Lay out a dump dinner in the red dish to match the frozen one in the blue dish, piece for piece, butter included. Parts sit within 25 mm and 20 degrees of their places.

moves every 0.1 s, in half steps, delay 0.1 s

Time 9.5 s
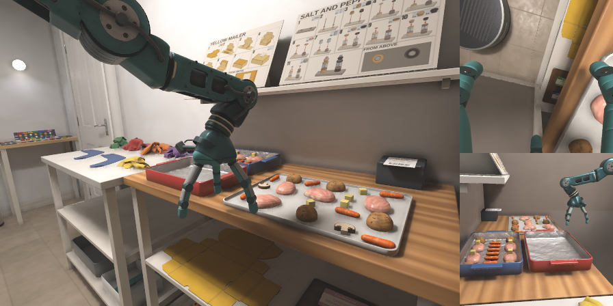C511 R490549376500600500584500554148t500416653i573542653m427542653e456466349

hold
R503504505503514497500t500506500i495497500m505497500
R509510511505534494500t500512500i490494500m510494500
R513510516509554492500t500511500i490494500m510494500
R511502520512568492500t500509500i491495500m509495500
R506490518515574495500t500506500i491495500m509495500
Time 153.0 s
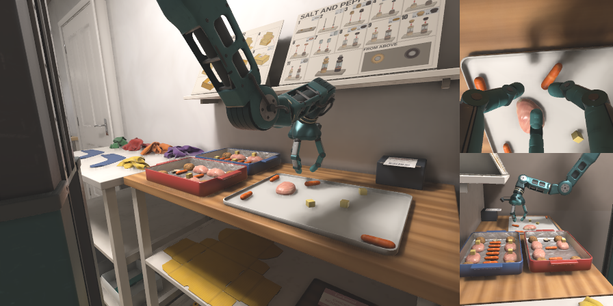C511 R559549435499600501524501403038t500473653i523513652m476514653e511499377

R528504485499502498500
hold
hold
hold
hold
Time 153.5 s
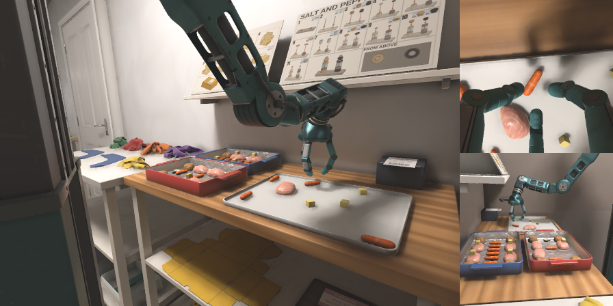C511 R565550432500600500523500403038t500473653i523513652m476514653e515497376

R500526500
R500550500
R501552502
R501538502
R500520500
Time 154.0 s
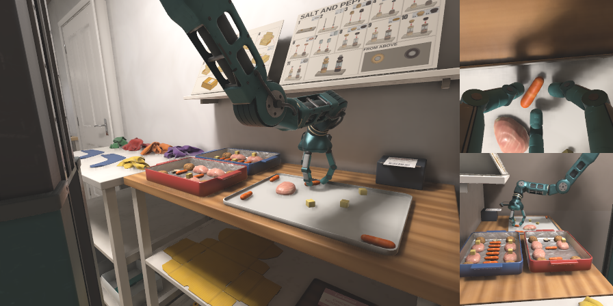C511 R565559432500600500523500403038t500473653i523513652m476514653e515497376

hold
hold
Rt500503500i498499500m502499500
Rt500505500i496498500m504498500
Rt500505500
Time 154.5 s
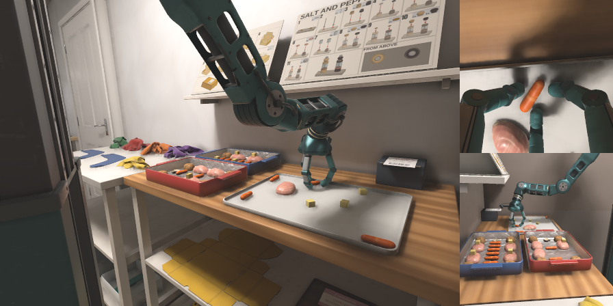C511 R565560432500600500523500403036t500474653i523513652m477513652e515497376

Rt500505500i496498500m504498500
Rt500505500i496498500m504498500
Rt500505500i496498500m504498500
Rt500505500i496498500m504498500
Rt500500499i500500499m504497500
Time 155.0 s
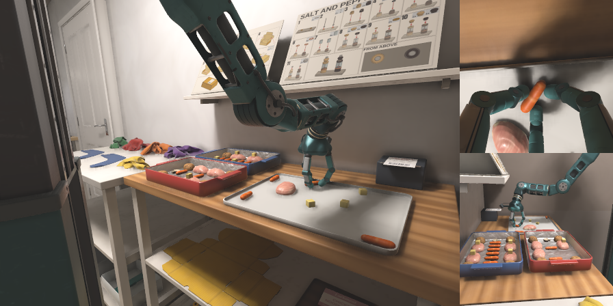C511 R565560432500600500523500403024t500481653i518510653m482510653e515497376

Ri501500500m505497500
Rm505497500
Rt500505499i496498499m503498499
Rt500509498i492495497m505497497
Ri493496497
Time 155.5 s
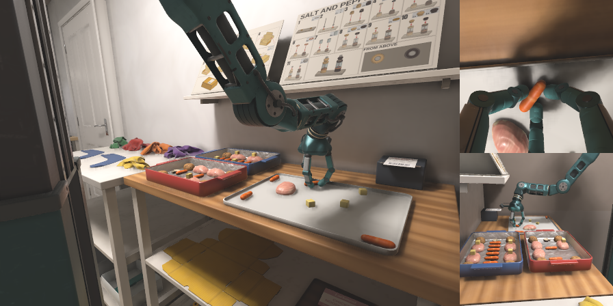C511 R564560432500600500523500403021t500480653i517510652m485508653e515497376

Rm505497497
Ri496497498
Rt500507497m504496497
hold
Ri497497499m504496498
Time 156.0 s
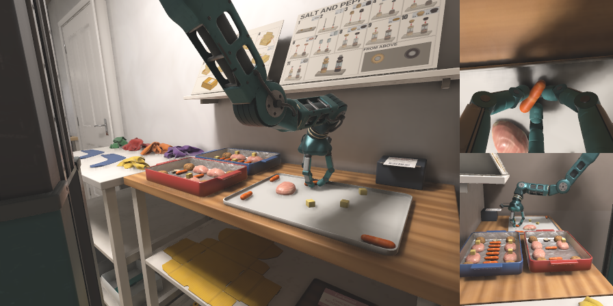C511 R565560432500600500523500403018t500481653i515509652m486508652e515497376

R500502500i497497498m504496498
R500498500i497497498m503496498
R500492500i497497498m503496498
R500480500i498497499m503495498
R500466500i498497499m503495498
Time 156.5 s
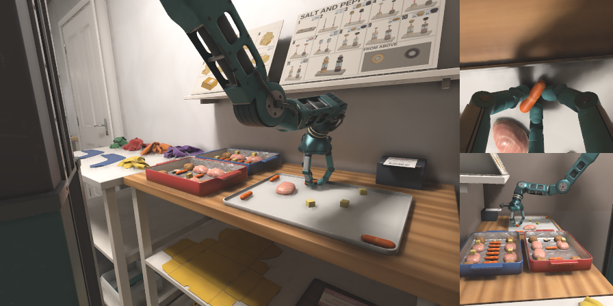C511 R565559432500600500523500403018t500481653i515509651m486508652e515497376

R500458500i498496499m503495498
R500460500i498496499m503495498
R500476500i498496498m503495498
R500492500i498496498m502495498
Ri498496499m502495498
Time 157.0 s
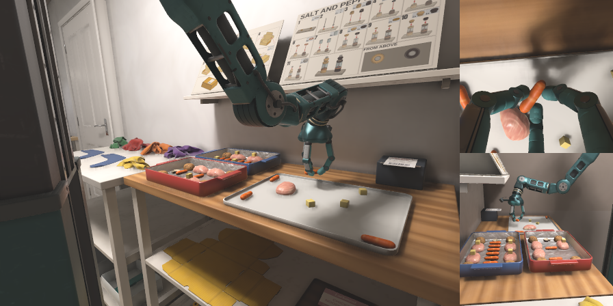C511 R565550432500600500523500403018t500481653i515509651m486508652e515497376

Ri498496499m502495498
R494498502i498496499m502495498
R468490513500494500500i498496499m502495499
R436482528497486500500i499496499m502495499
R406478540497480500500i499496499m502495499
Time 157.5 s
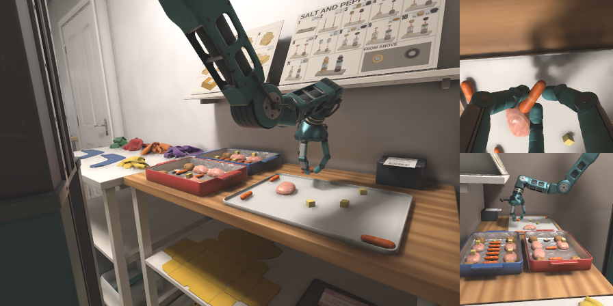C511 R560549434500600500526500403019t500481653i515509652m486508652e513498377

R387476548500478500500i499496499m502495498
R381478550501480502500i499496499m502495498
R381480550500480503500i499495499m502495498
R380482548498480501500i499495499m502495498
R380486548500480500500i499495499m502495498
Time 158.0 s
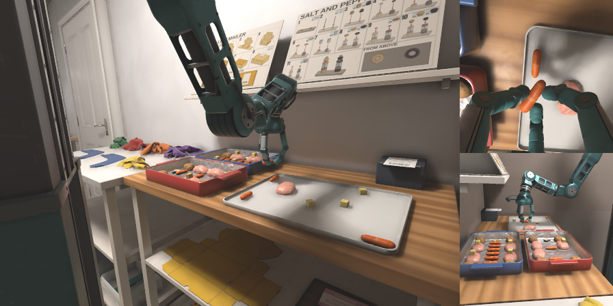C511 R529543447500600499544499410019t500481653i515509652m486508652e500502380

R378490549501480502500t500508497i499495498m502495498
R377494548500480503500i499495498m502495498
R377500548500480503500i499495498m502495498
R379506547501480502500i499495499m502495499
R379512547501482502500i499495499m502495498
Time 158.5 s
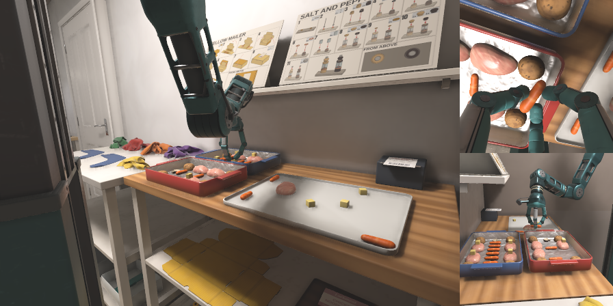C511 R496541460500600498560499420019t500481653i515509651m486508652e488503386

R380514545501482502500i499495499m502495498
R390516541501484502500i499495499m502495498
R401518536503486500500i499495499m502495499
R426518528503488500500i499495499m502495499
R453522516503492500500i499495499m502495499
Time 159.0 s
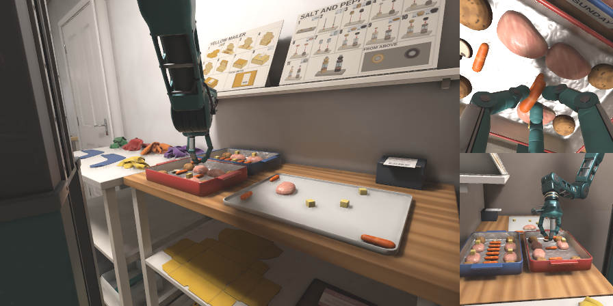C511 R466546471501600499572499430019t500481653i515509652m486508652e477500393

R479538508501496502500i499495499m502495498
R494550502i499495499m502495498
R502546499i499495499m502495498
R502536499i499495498m502495498
R502524499i499495498m502495498
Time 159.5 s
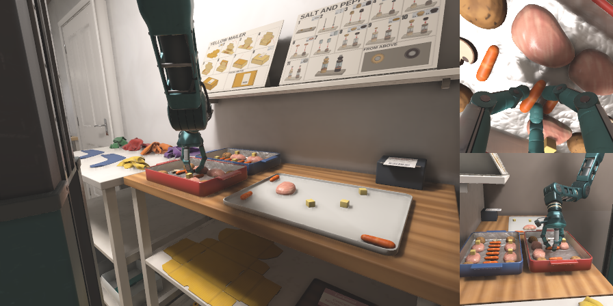C511 R462556472500600499574499432019t500481653i515509652m486508652e475499395

R500514500t500506497i499497499m502496498
R500506500t500502499i500499500m501499500
Rt500499500i501500500m499500500
Rt500499500i501501500m499501500
Rt500498500i502501500m498501500
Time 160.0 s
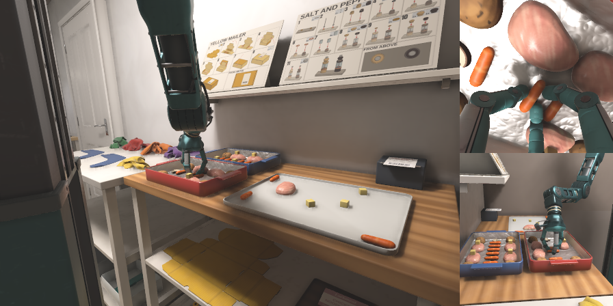C511 R462559472500600500574500432021t500479653i515509652m485508652e475499395

Rt500498500i503502500m497502500
Rt500496499i505503500m495503500
Rm495503500
Rt500498500i503502501
hold
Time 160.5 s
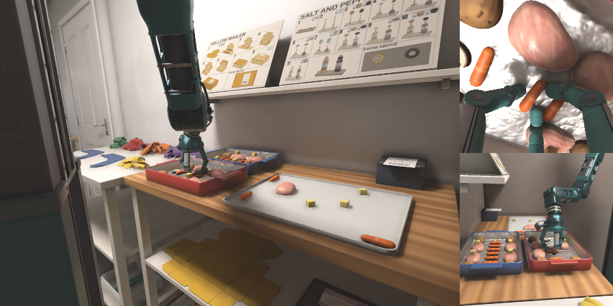C511 R462559472500600500574500432031t500475652i520512652m480512652e475499395

Rt500501500
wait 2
R500472500
R502444499
R503438498
R511448492t500497500i502501500m497502500
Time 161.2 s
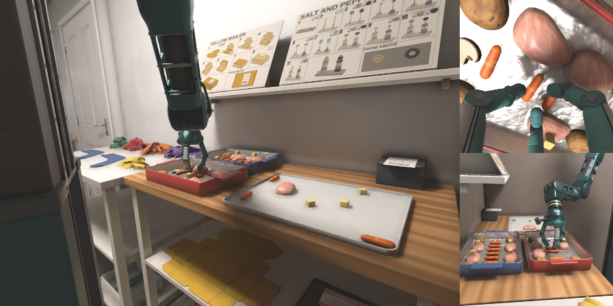C511 R462550472500600500574500432033t500475652i522512653m479512652e475499395

R537460479503498498500t500491500i507504500m492504500
R564474462505498497500t500486500i512507500m488507500
R590480447505498497500t500484500i515509500m485508500
R603482437503498498500
R605486433503498498500
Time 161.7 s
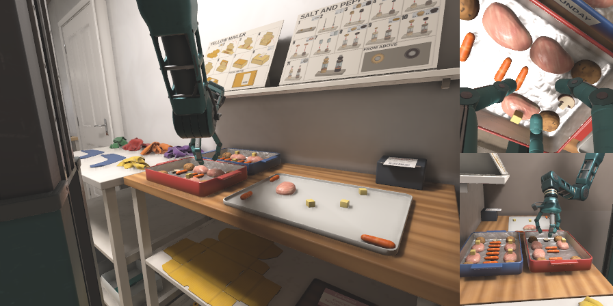C511 R478543463502600504575501433063t500459653i534520653m466520652e479503388

R604492432502498496500
R605498433500498497500
R605502433
R606506432499498498500
R606510432
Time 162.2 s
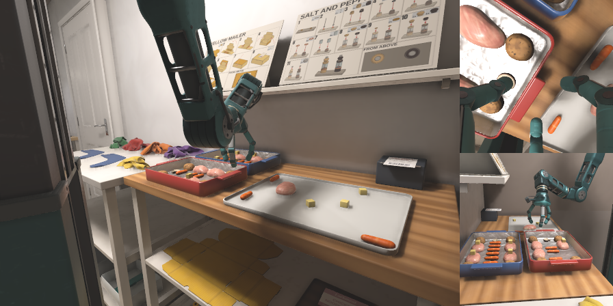C511 R506541445503600506576502435072t500456653i539522653m462522652e488507376

R603516434496500501500
R601522436494500502500
R593524441493500500500
R579524449494500502500
R562522459495500503500
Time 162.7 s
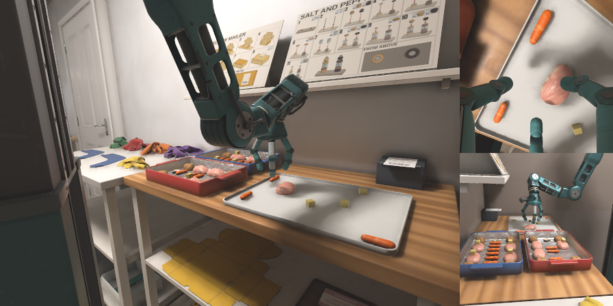C511 R533546427502600503576500435072t500456653i539522653m462522652e498506371

R545518470495500503500
R523510484
hold
hold
R498500501
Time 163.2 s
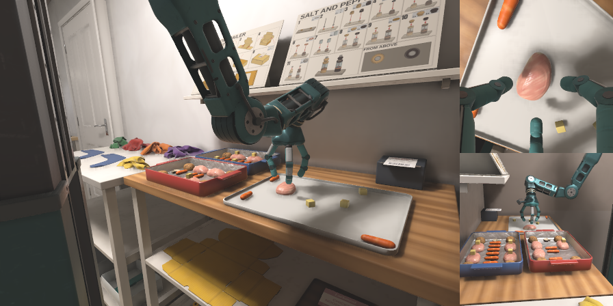C511 R541550422500600500576500435072t500456653i539522653m462522652e503505370

R500504500
R501528502
R501552502499502498500
R501554502
R500540500500502500500
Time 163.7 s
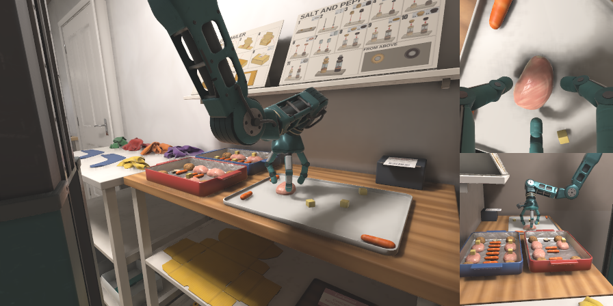C511 R541558422500600500576499434072t500456653i539522653m462522652e502505370

R500520500
R499508498
Rt500505500i496498500m504498500
hold
hold
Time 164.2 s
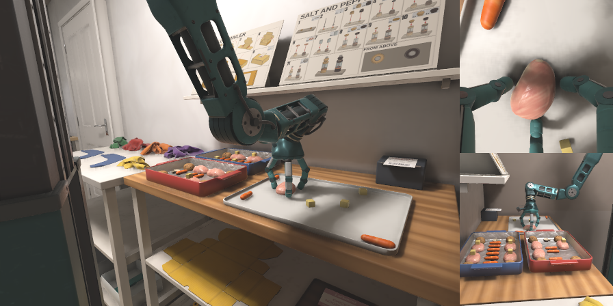C511 R541560422501600500575500434070t500457653i538522652m462522652e503505370

Rt500505500i496498501m504498501
Rt500505500i496498501
Rt500505500i496498500m504498500
Rt500505500i495497500m504498500
Rt500501500m504497500
Ri499499500m501500500
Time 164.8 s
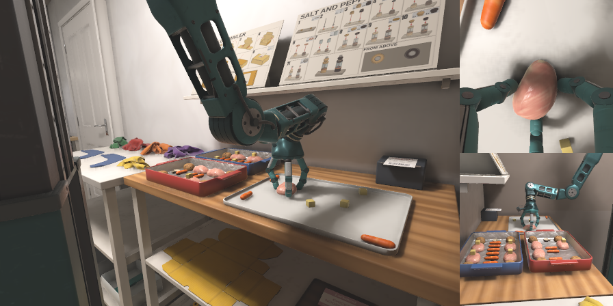C511 R541560422501600500575500434060t500464653i533519652m465520652e502505370

Rt500505499i495497499m505497499
Ri494497499m506496499
Rt500506499
Ri494497499
R500506500
R500504500
R500502500
R499498498
R499494498
R500486500
R500476500
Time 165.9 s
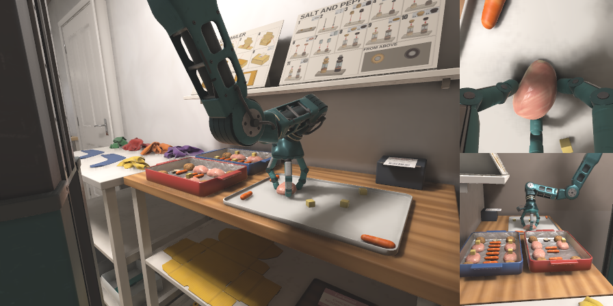C511 R541559422500600500575500434059t500465653i533519652m465520652e502505370

R500470500
R500470500
R500472500
R501480502
R500488500
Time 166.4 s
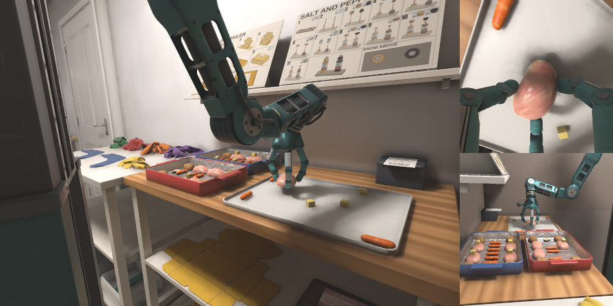C511 R541552422500600500575500434059t500465653i533519653m465520652e503505370

R500494500
hold
hold
hold
R485490513509484491500
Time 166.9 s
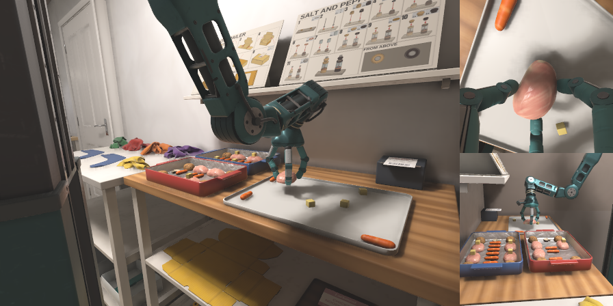C511 R541551422500600500575500434059t500465653i533519653m465520652e503505370

R468478528516466481500
R450470543523452474500
R435468553528444470500
R428468561527440469500
R425472563524438468500
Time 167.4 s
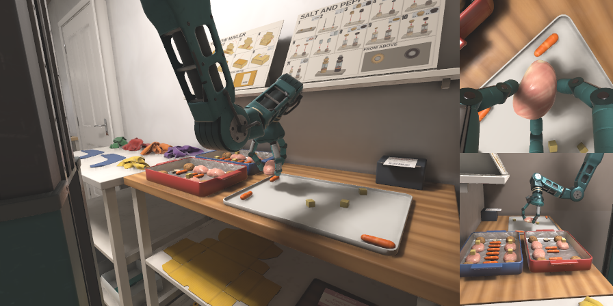C511 R528543435519595525595489472059t500465653i533519653m465520652e493508369

R423478564522436469500
R423484564520436469500
R423492561514434468500
R424500556511434468500
R428506551509434467500
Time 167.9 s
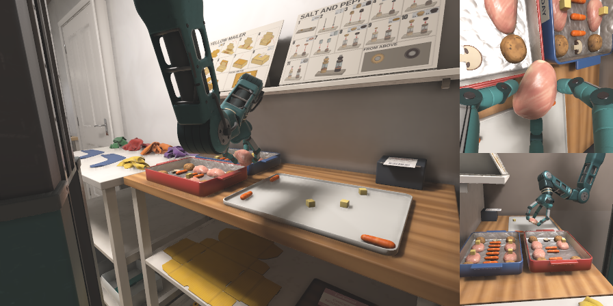C511 R509539451522583551590463521059t500465653i533519653m465520652e486509370

R432512546503432466500
R436514541500432466500
R439514538501432467500
R443514530500432468500
R445512526499432467500
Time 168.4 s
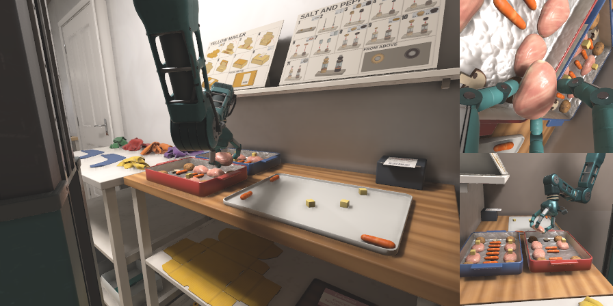C511 R491543463510576564546439565059t500465653i533519653m465520652e481508375

R446510521497432468500
R447508518495432469500
R448504517494432470500
R450502513495430472500
R451498510493430473500
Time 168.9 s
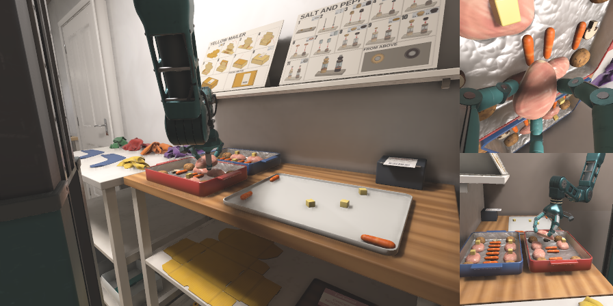C511 R474545469490579561473439574059t500465653i533519653m465520652e475505383

R451498507493430473500
R453496506493428473500
R455496502492428474500
R455496502491430477500
R454498501491430477500
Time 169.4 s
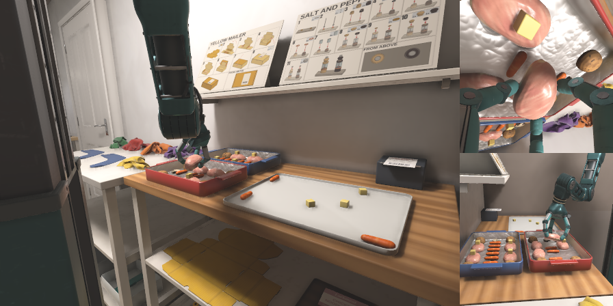C511 R463545470476586544423455545059t500465653i533519653m465520652e471503388

R457498498491428477500
R458498496490428475500
R459498494490430475500
R461500493491430477500
R464500494491428477500
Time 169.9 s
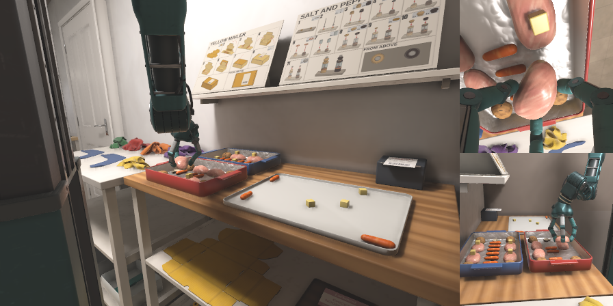C511 R451545469475595519403477488059t500465653i533519653m465520652e464499393

R465502493490430475500
R471502494491434477500
R475504493491440480500
R484510494493454483500
R488516496496468488500
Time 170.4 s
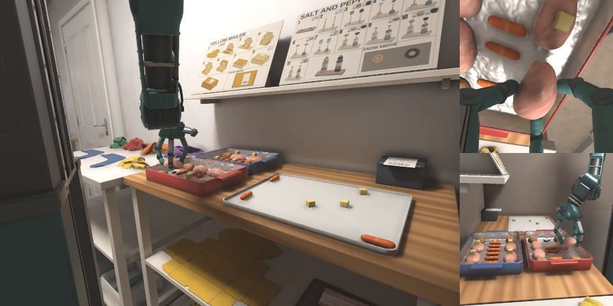C511 R443546466491600499424492435059t500465653i533519653m465520652e458497394

R495534496499484496500
R498548497500496500500
R500546497
R499534498
R499522498
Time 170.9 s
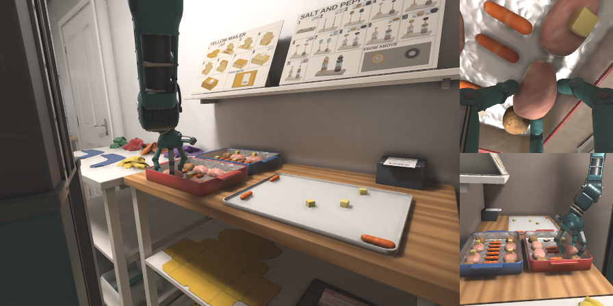C511 R442557466495600497431494428059t500465653i533519653m465520652e457497393

R500514500500500500500t500504499i496498499m504497499
R500508500t500501500i499499500m501499500
Rt500499500i501500500m499500500
Rt500498500i501501500m499501500
Rt500498500i502501500m498501500
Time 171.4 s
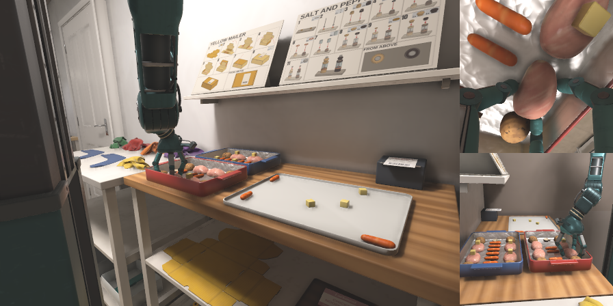C511 R442559466495600497431494428061t500464653i534520653m464520653e457497393

Rt500497500i502501500m498501500
Rt500493500i504502500m496502500
Rt500492500i503502500m498501500
Rt500493500i502501500m499500500
hold
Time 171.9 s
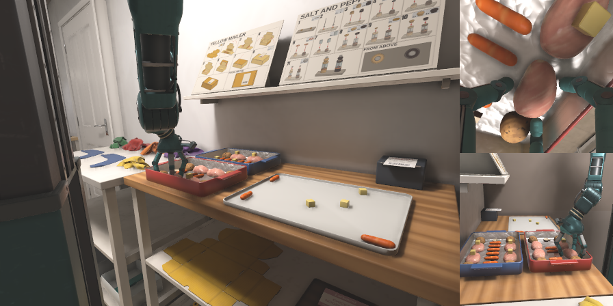C511 R442559466495600497431494428071t500456653i537522653m462522653e457497393

hold
hold
R503468500t500500499
R504440502
R506438498500502500500t500502500
R516450491498508501500i497498500m503499500
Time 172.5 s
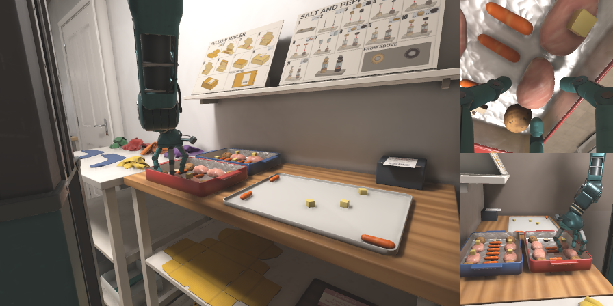C511 R443552466495600497431494428072t500454652i538522653m462522653e457497393

R548464474497520500500t500507501i492496500m507496500
R579476456497530500500t500512500i489494500m510494500
R603482444497538500500t500512500i489494500m511494500
R614486439498540497500t500513500i489494500m511494500
R618490434498540497500t500507500i495497500m505497500
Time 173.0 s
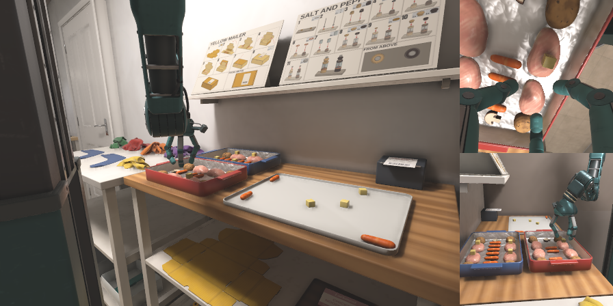C511 R458543458494600497418493444050t500466653i528516653m471517653e464502388

R616494432496540498500t500505500i496498500m505497500
R618498434496540498500t500502499i496498499m503498499
R616502435498540497500t500505498i493496497m506496497
R618504434498540497500t500501500i498499500m501499500
R616506432498538497500t500503500i496498499m504498499
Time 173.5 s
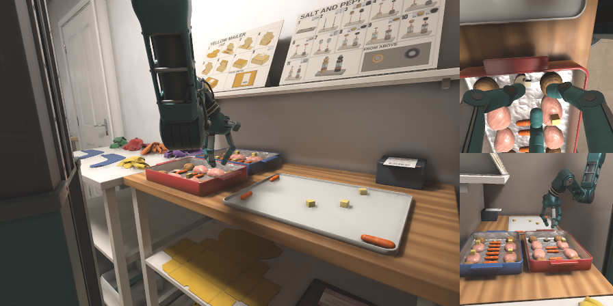C511 R489541440494600498403494478031t500475652i519511652m479512652e475508376

R616508432498538497500t500502499i497498499m503498499
R616510432497540495500t500500501i503502501m499501501
R615510434497540495500
R614512432499540496500
R615514431499540496500
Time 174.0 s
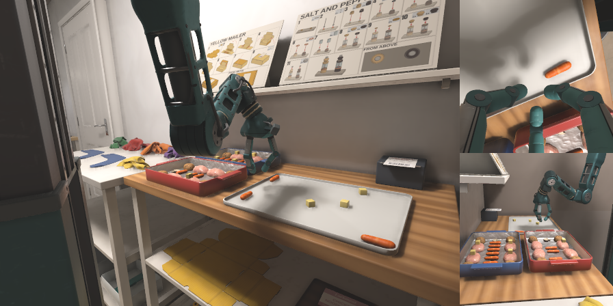C511 R521543421495600498401496515029t500477652i519511652m480511652e483510369

R615514431498540494500
R616514432498540494500
R615514434499538496500
R605514438499536496500
R593512444501532494500
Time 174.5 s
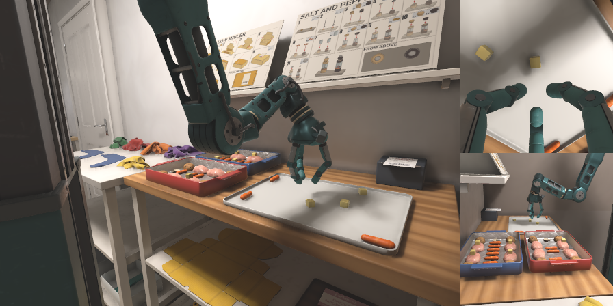C511 R551547403497600499413498550031t500476653i521512653m479512652e494508367

R576510456501524494500
R556508468499518496500
R529504482500510497500
hold
hold
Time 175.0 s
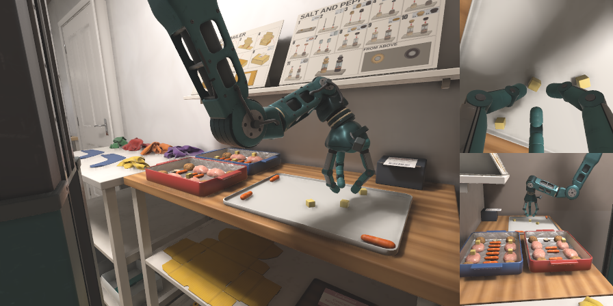C511 R569550392500600500426500567031t500476653i521512653m479512652e503506367

hold
R500524500499498498500
R500548500500496500500
R500550500500496500500
R500538500
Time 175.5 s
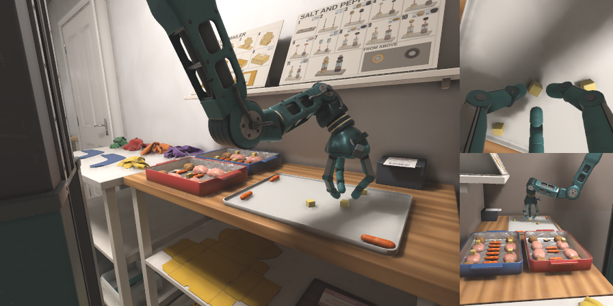C511 R569555392500600500425500566031t500476653i521512653m479512652e502506366

R500522500
hold
hold
Rt500504500i497498500m502499500
Rt500506500i495497500m504498500
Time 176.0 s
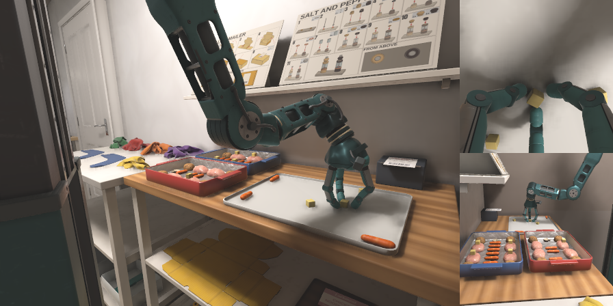C511 R569560392500600500424500565031t500476653i521512653m479512652e501506366

Rt500506500m504497500
Rt500506500i495497500m504497500
Rt500506500i495497500m505497500
Rt500501500i498499500m502499500
Rt500504497i495497497m505497497
